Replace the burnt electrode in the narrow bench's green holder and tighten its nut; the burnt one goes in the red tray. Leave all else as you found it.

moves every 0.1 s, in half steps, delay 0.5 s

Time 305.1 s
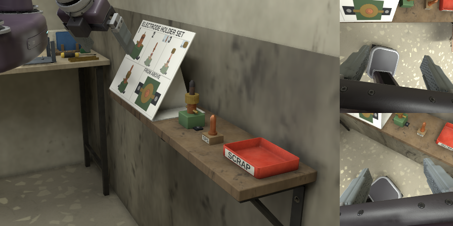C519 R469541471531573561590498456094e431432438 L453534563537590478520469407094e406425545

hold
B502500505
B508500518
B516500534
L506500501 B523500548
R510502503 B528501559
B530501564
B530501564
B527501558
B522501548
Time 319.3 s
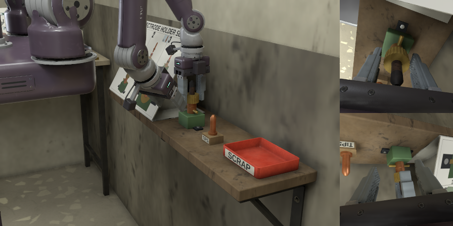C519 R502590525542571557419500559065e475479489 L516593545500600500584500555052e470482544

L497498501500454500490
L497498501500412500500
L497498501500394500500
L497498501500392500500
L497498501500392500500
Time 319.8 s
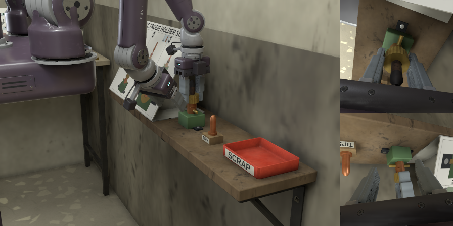C519 R502590525542571557419500559065e475479489 L516593545500600500583500555041e470482544

L497498501500392500500
L497498501498392499500
L497498501498390499500
L497498501498390499500
L497498501498392499500
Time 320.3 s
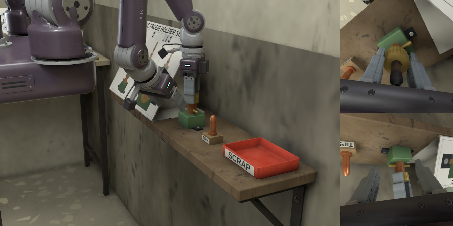C519 R502590524542571557419500559065e475479489 L516593545500600500512500599041e470482544

L497498501498392499500
L497498501498392499500
L497498501498392499500
L497498501498390499500
L497498501501392498500
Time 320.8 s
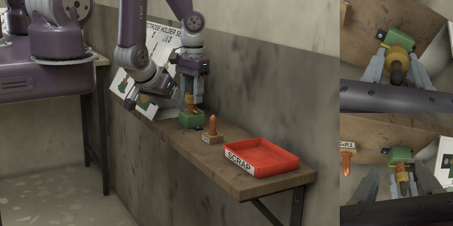C519 R502590524542571557419500559065e475479489 L516593545500600500420500560041e470482544

L497498501501392498500
L497498501501392498500
L497498501501398498500
L496498500501438498500
L496498500501478498500
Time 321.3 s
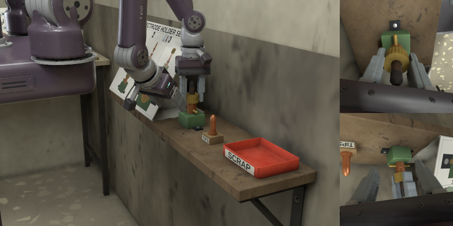C519 R502590524542571557419500559065e475479489 L516593545500600500408499461041e471482544

hold
hold
L496498500500502500511
hold
hold
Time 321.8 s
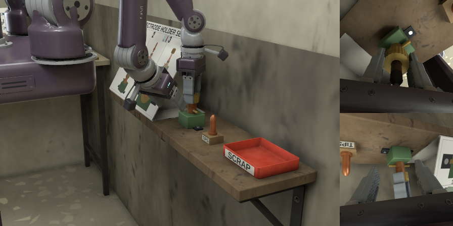C519 R502590525541571557419500559065e475479489 L516593545500600500463500407041e470482544

hold
L500498500500508500500
L500498500500546500500
L497498501500588500500
L497498501501606498500
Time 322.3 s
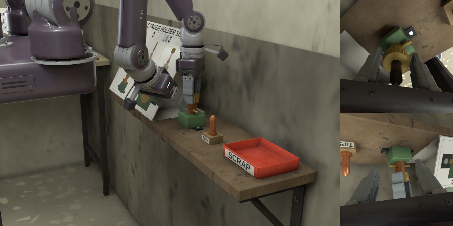C519 R502590524542571557419500559065e475479489 L516593545500600500464500407052e470482544

L498498499501608498500
L498498499500608500500
L497500501500610500500
L497500501500610500500
L497498501502608501500
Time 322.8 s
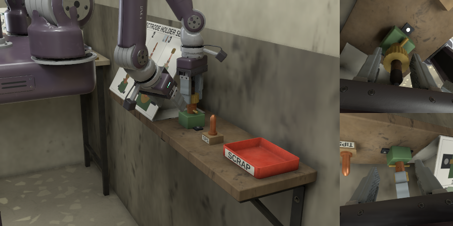C519 R502590525542571557419500559065e475479489 L516593545500600500426500432052e470482544

L498498499502608501500
L498498499500608500500
L497498501500608500500
L497498501500608500500
L498498499500608500500
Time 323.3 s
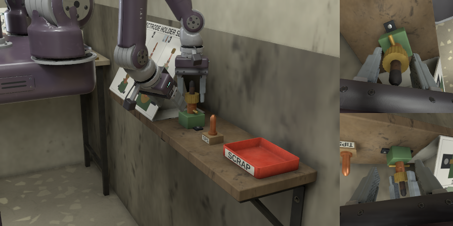C519 R502590525542571557419500559065e475479489 L516593545500600500405500530052e470482544

L498498499502608501500
L498498499502608501500
L497498501500610500500
L497498501500610500500
L497498501500600500500
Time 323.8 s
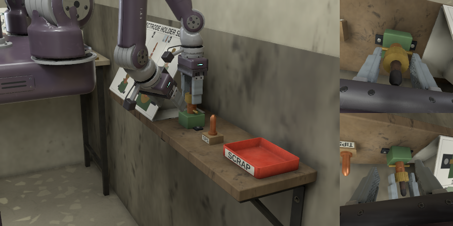C519 R502590525542571557419500559065e475479489 L516593545500600500477500597052e470482544

L498500499500562500500
hold
L498498499
L497496501500500500500
L497498501
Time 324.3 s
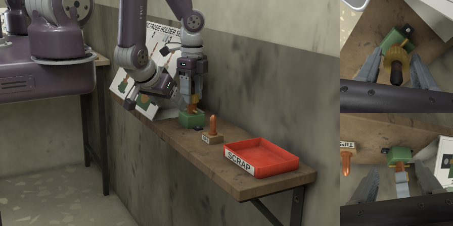C519 R502590525542571557419500559065e475479489 L516593545500600500573500569052e470482544

hold
L498498499501500498460
L498498499501500498460
L498498499500500500460
hold
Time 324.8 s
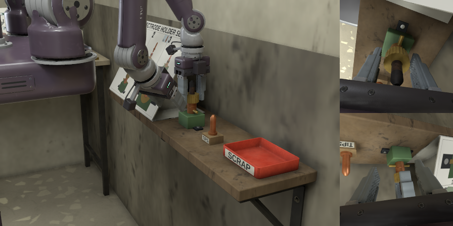C519 R502590525542571557419500559065e475479489 L516593545500600500584500555052e470482544

L498498499500492500500
L498498499500454500500
L498498499500412500500
L498498499500394500500
L498498499500392500500
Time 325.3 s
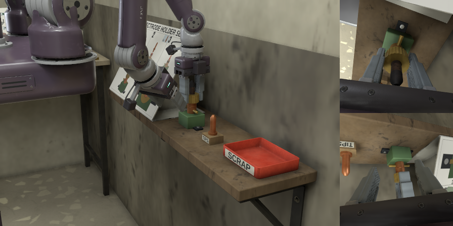C519 R502590525542571557419500559065e475479489 L516593545500600500584500555041e470482544

L498498499498392499500
L498498499498390499500
L497498501498390499500
L497498501498392499500
L497498501498392499500
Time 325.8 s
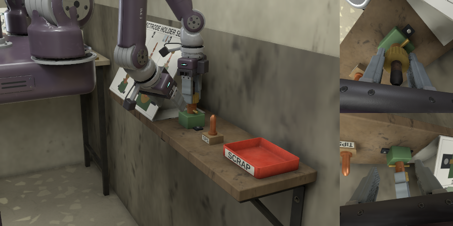C519 R502590525542571557419500559065e475479489 L516593545500600500532500595041e470482544

L497498501498392499500
L497498501500392500500
L497498501500390500500
L497498501499392497500
L497498501501392498500
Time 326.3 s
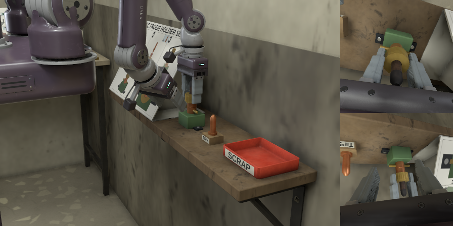C519 R502590524542571557419500559065e475479489 L516593545500600500434500575041e470482544

L497498501500390500500
L497498501500390500500
L497498501501392498500
L494498501501398498500
L494498501500438500500
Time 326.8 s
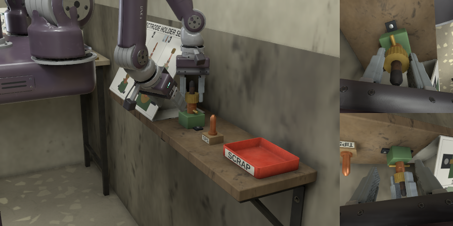C519 R502590524542571557419500559065e475479489 L516593544500600500402500482041e470482544

L496498500500480500500
hold
hold
L496498500500500500511
hold
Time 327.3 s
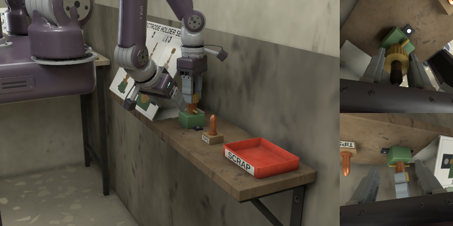C519 R502590524541571557419500559065e475479489 L516593545500600500460500408041e470482544

L497498501
hold
L498498499500510500500
L498498499500548500500
L497498501501588498500
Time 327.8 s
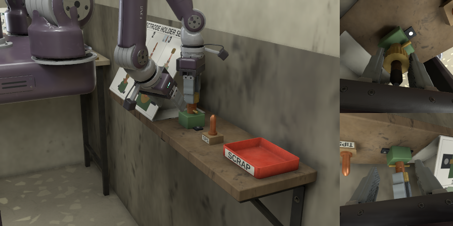C519 R502590525542571557419500559065e475479489 L516593545500600500464500407052e470482544

L497498501501604498500
L498498499500608500500
L498498499500610500500
L497498501500610500500
L497500501502608501500
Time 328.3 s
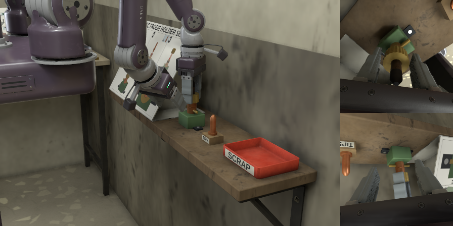C519 R502590525542571557419500559065e475479489 L516593545500600500442500419052e470482544

L497500501502608501500
L498498499500608500500
L498498499500608500500
L497498501500610500500
L497498501500608500500
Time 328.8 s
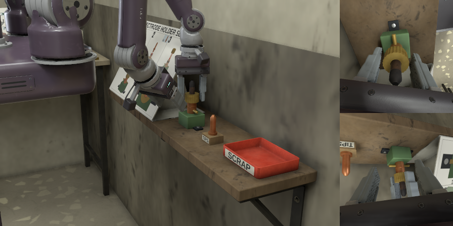C519 R502590525542571557419500559065e475479489 L516593545500600500400500509052e470482544

L498498499500608500500
L498498499502608501500
L498498499502608501500
L497498501500608500500
L497498501500608500500
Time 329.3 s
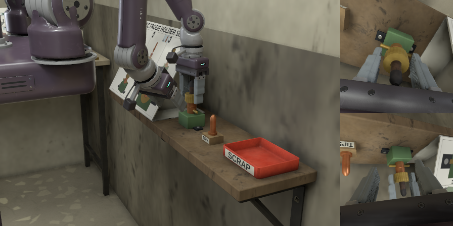C519 R502590525542571557419500559065e475479489 L516593545500600500458500591052e470482544

L497498501500602500500
L498498499500562500500
L498498499500520500500
hold
hold
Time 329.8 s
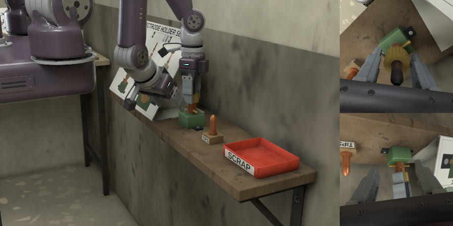C519 R502590524542571557419500559065e475479489 L516593545500600500557500582052e470482544

L499498502501500498460
L499498502501500498460
L497500498500500500460
hold
L497500498500492500500
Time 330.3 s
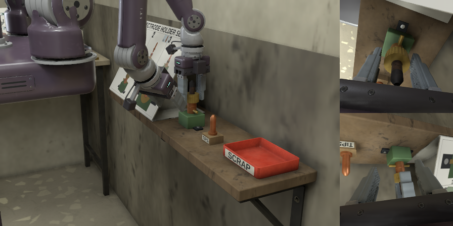C519 R502590525542571557419500559065e475479489 L516593545500600500584500555052e470482544

L498498499500454500500
L497498501500412500500
L497498501500394500500
L498498499500392500500
L498498499500392500500
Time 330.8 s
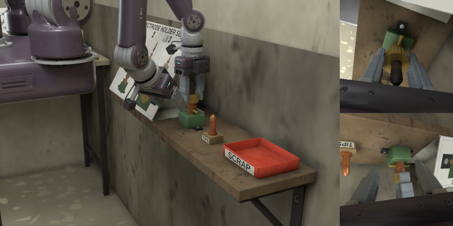C519 R502590525542571557419500559065e475479489 L516593545500600500583500555041e470482544

L497498501500392500500
L497498501500392500500
L497498501498390499500
L497498501498390499500
L497498501500392500500
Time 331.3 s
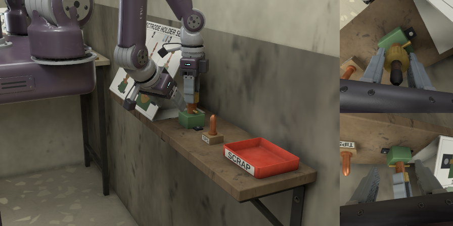C519 R502590525542571557419500559065e475479489 L516592545500600500512500599041e470482544

L497498501500392500500
L497498501498390499500
L497498501501392498500
L497498501501392498500
L497498501501392498500
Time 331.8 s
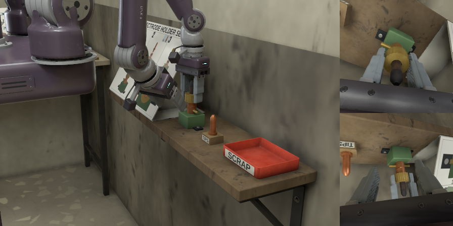C519 R502590524542571557419500559065e475479489 L516592545499600500420500560041e470482544

L497498501501390498500
L497498501501392498500
L497498501501400498500
L496498500501438498500
L496500500501478498500
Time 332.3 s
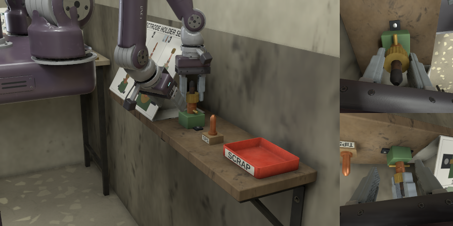C519 R502590524542571557419500559065e475479489 L516592544499600500408499462041e470482544

hold
hold
L496500500500502500511
hold
hold
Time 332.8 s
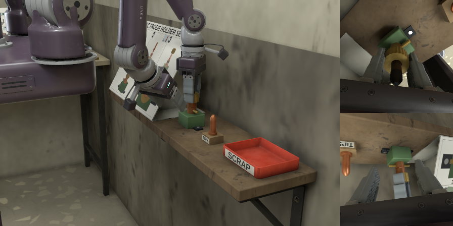C519 R502590525541571557419500559065e475479489 L516592545500600500463500407041e470482544

hold
L499498502500508500500
L499498502500546500500
L498498499500588500500
L498498499501604498500
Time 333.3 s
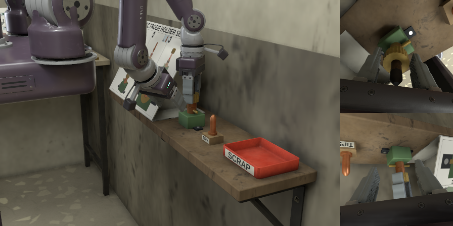C519 R502590524542571557419500559065e475479489 L516593545500600500464500407052e470482544

L498498499501608498500
L497498501500610500500
L497498501500608500500
L497498501500608500500
L498498499502610501500
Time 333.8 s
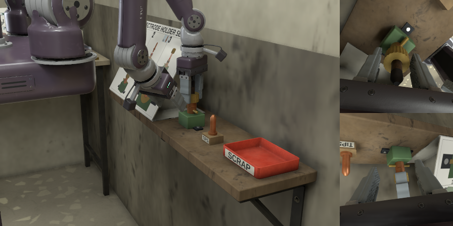C519 R502590525542571557419500559065e475479489 L516592545500600500426500432052e470482544

L498498499502608501500
L498498499500608500500
L497498501500608500500
L497498501500608500500
L497498501500610500500
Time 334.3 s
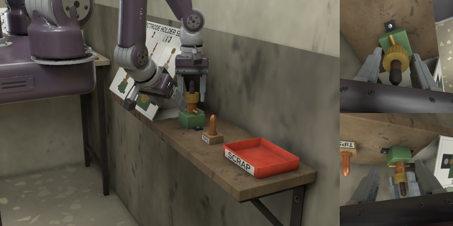C519 R502590525542571557419500559065e475479489 L516592545500600500404500530052e470482544

L498498499502608501500
L498498499502608501500
L498500499500608500500
L497500501500608500500
L497498501500600500500
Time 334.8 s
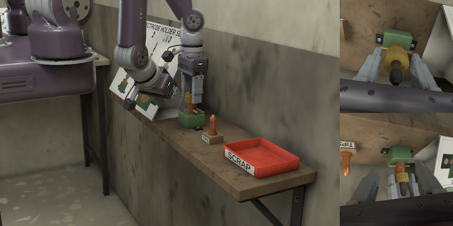C519 R502590525542571557419500559065e475479489 L516592545500600500478500598052e470482544

L497498501500562500500
L498498499500520500500
L498498499
hold
L497498501501500498460
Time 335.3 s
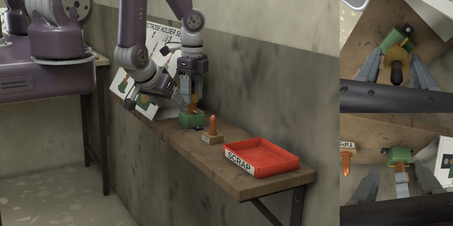C519 R502590525542571557419500559065e475479489 L516593545500600500572500569052e470482544

L497498501501500498460
L497498498500500500460
hold
L497498498500492500500
L497498498500454500500
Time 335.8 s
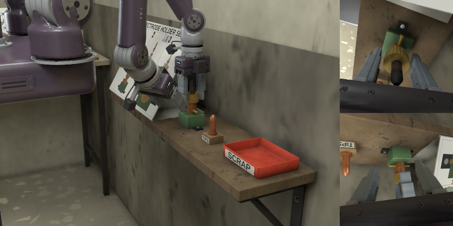C519 R502590525542571557419500559065e475479489 L516592545500600500584500555052e470482544

L496498500500412500500
L497498501500394500500
L498498499500390500500
L498498499500390500500
L498498499498392499500
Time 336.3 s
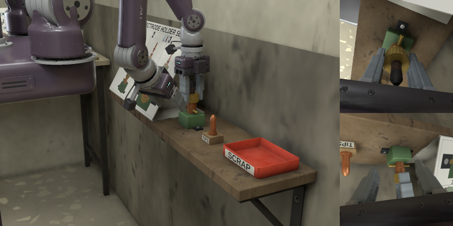C519 R502590525542571557419500559065e475479489 L516592545500600500575500566041e470482544

L497498501498392499500
L497498501498392499500
L497498501498392499500
L497498501498390499500
L497498501498390499500
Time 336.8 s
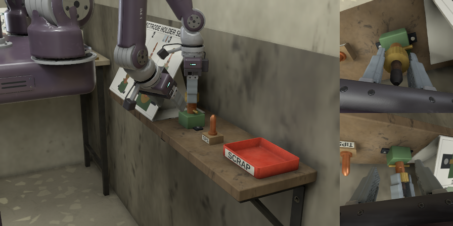C519 R502590525542571557419500559065e475479489 L516592545500600500481500598041e470482544

L497498501498390499500
L497498501498392499500
L497498501501392498500
L497498501501390498500
L497498501499392497500
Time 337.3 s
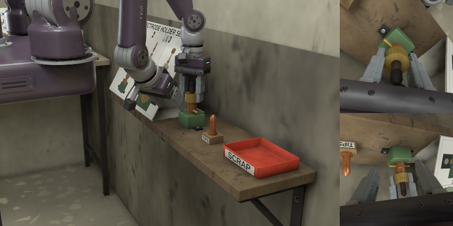C519 R502590524542571557419500559065e475479489 L516592544499600500406499533041e470482544

L497498501499392497500
L497498501501398498500
L494498501500436500500
hold
hold
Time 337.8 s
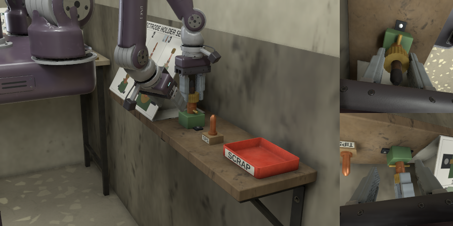C519 R502590524541571557419500559065e475479489 L516592544500600500424499435041e470482544

hold
L496498500500500500511
hold
hold
hold
